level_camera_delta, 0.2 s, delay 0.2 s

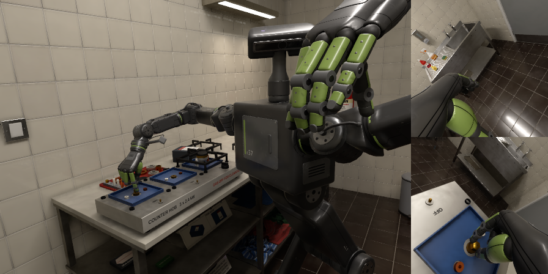R -292 390 971, 0 100 0, -39 -1 -92, 0, tips 4 38 125, 26 54 126, 6 45 70, -10 41 62, -22 40 56. L 145 49 310, 0 100 0, 89 0 46, 96, tips 15 12 123, 21 -106 124, 4 -106 125, -13 -107 122, -28 -104 102. Base. Camera 1350, -1 21 98, 100 6 0

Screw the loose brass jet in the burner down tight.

R500501500t508504499i495497498m500500500r500500501l500500500 L500500500500500500500 B500500500
